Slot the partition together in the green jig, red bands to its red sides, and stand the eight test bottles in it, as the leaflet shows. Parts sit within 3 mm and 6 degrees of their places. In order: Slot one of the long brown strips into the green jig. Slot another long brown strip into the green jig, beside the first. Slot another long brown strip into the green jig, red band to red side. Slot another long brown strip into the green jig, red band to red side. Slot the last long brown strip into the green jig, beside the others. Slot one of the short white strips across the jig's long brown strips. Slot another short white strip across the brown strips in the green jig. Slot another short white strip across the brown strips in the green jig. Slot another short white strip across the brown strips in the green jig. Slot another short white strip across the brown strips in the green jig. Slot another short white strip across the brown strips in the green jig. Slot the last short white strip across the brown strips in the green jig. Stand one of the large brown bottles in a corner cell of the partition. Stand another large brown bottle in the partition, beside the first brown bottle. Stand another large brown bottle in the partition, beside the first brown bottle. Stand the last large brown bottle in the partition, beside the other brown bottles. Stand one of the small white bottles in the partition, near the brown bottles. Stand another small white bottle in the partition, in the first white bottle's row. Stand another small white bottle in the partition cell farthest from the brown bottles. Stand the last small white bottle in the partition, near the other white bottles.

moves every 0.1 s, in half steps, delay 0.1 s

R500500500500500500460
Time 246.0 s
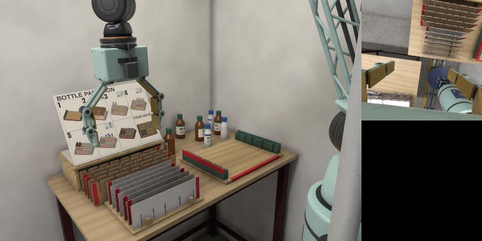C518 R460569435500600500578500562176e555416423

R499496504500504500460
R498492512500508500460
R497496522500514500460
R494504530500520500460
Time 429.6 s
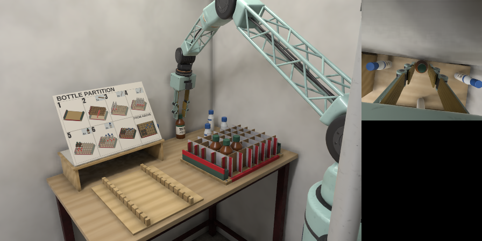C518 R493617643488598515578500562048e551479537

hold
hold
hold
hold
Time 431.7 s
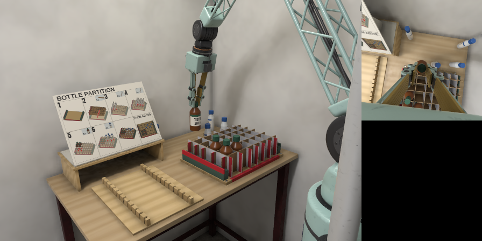C518 R515585586487598518578499562028e570431492

R573472415
R575476420
R579480421
R582484426
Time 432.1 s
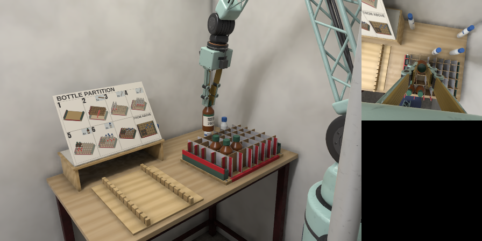C518 R530579568487598517578500562028e581420476

R578496436
R568510449
R544530470
R520544485
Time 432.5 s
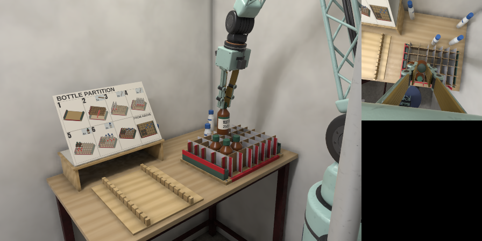C518 R545580556486598517578500562028e590414465

R503546499
R500536500
R502518501
hold
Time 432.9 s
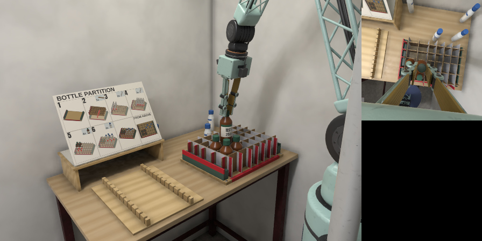C518 R547589555488598515578500562028e588417470

R501500498
hold
hold
hold
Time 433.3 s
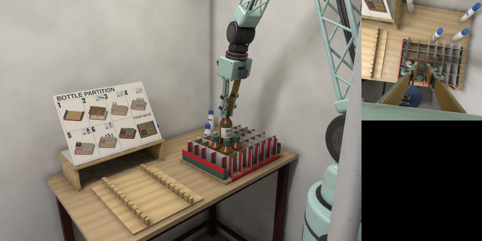C518 R547589555488598515578500562028e588417471

R500504500
R500512500
R500516500
R500518500
R500526500
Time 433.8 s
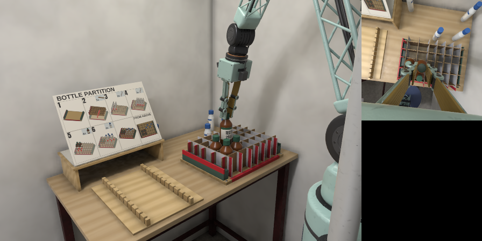C518 R547592555488598515578500562028e587418473

R500536500
R500546500
R501552498
R500554500
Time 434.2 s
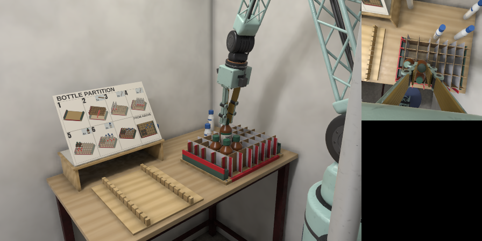C518 R547599555488598515578500562028e585420478

R500550500
R501542498
R501532498
R501520498
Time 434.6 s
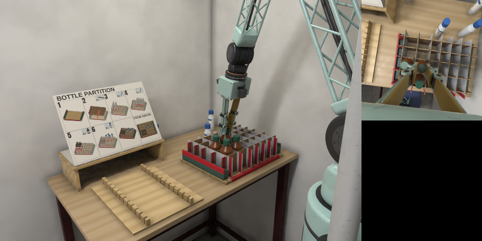C518 R547610555488598515578500562028e581425487

R500512500
R500506500
hold
R500502500
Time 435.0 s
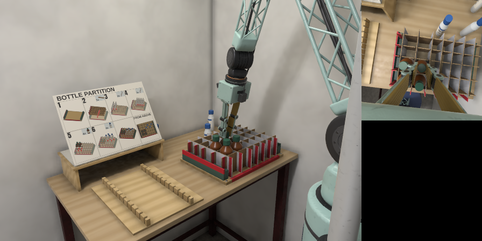C518 R547613555488598515578500562028e580427490

hold
hold
R500498500
hold
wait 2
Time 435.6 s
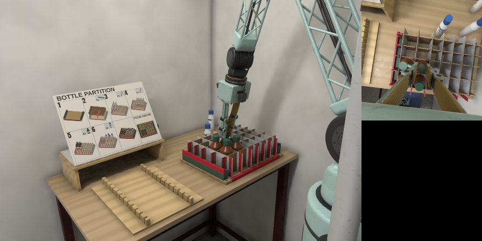C518 R547613555488598515578500562028e580427490

R500500500500500500512
hold
hold
hold
hold
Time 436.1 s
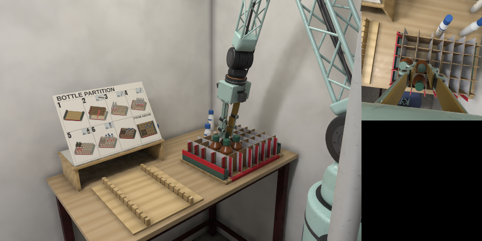C518 R547613555488598515578500562041e580427490

hold
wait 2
R503484497
R504466495
R504454495
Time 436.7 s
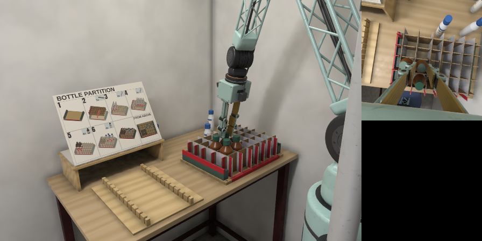C518 R547612554488598515578500562041e580426489

R502454501498500499507
R495462521
R487470546495500496500
R475486574494500494500
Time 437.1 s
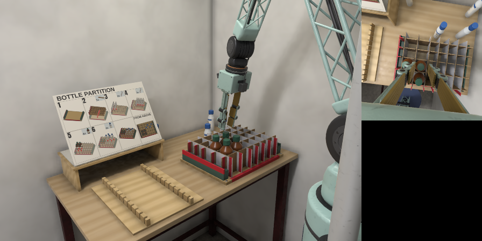C518 R547602556488598515578500562048e583422482

R469496593492500493500
R466504601492500493500
R467510605494500494500
R465512604494500494500
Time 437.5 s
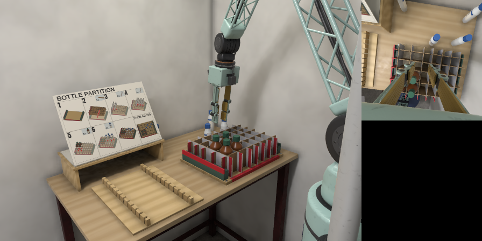C518 R540601575493599508578500562048e579429493

R465512604496500494500
R466516602496500494500
R468520597497500495500
R474530584499500497500
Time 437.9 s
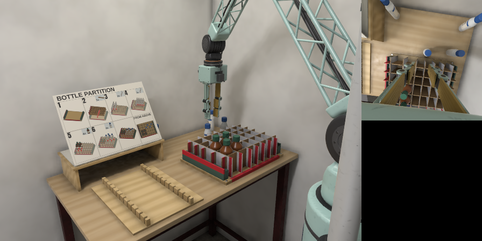C518 R533603597498600501578501562048e572442510

R482538561499500497500
R491538533
R494534511
R500518500
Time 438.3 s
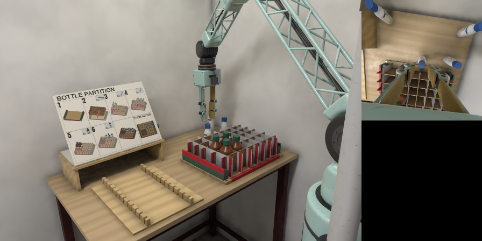C518 R530611608501600498578501562048e567454523

R500508500
hold
hold
hold
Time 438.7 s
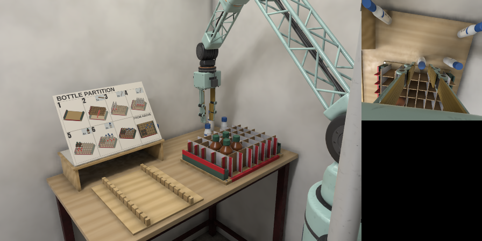C518 R530612608500600499578500562048e566455523

R501512498
R501526498
R500534500
R499530502
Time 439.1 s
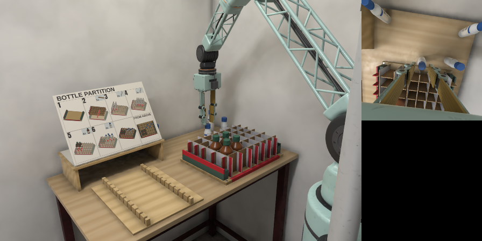C518 R530616608500600499578500562048e566456524

R500524500
R500520500
R500512500
hold
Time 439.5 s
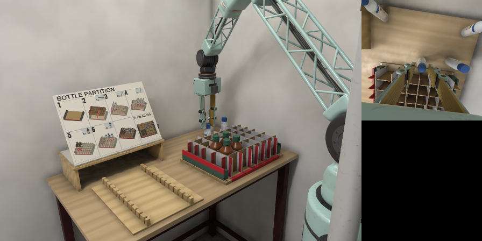C518 R530621608500600499578500562048e565458526

hold
R500498500500500500472
R500500500
hold
hold
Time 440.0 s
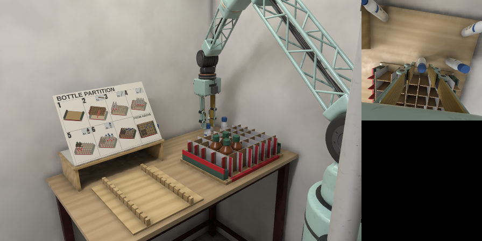C518 R530621608500600500578500562046e565459526

hold
hold
hold
hold
R500484500
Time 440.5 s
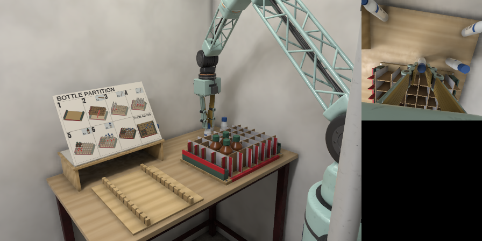C518 R530621608500600499578500562028e565459526

R500464500
R500440500
R500424500
R500410500
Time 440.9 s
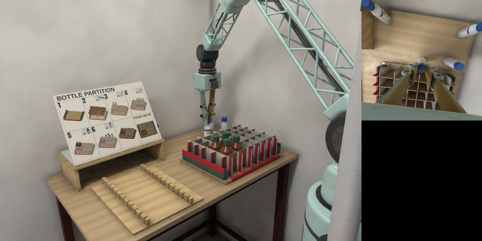C518 R530612608500600500578500562028e566455523

R500402500
R501412498
R504428493
R516446470
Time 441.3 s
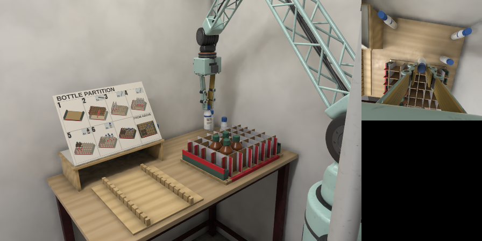C518 R530593607500600500578500562028e569447516

R530456447
R542464424
R548472415
R551478410
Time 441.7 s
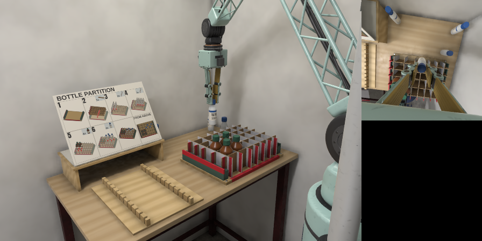C518 R537585595499600501578500562028e575437505

R551484410
R546498420
R534512437
R518532464
